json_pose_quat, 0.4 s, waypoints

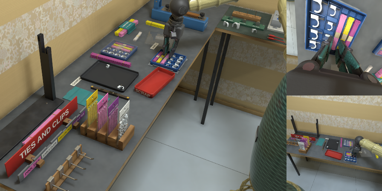R 640 -453 39, 8 -2 -100, 99 -8 8, 19. Base. Camera 343 949 841, 22 -77 -60, -94 -33 8
{"arm": {"position": [0.640, -0.453, 0.039], "rotation": [0.033, 0.734, 0.678, 0.025], "gripper": 0.019}, "base": [0.000, 0.000, 0.000]}

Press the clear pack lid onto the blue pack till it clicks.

{"arm": {"position": [0.655, -0.480, 0.081], "rotation": [0.029, 0.593, 0.804, 0.014], "gripper": 0.027}}
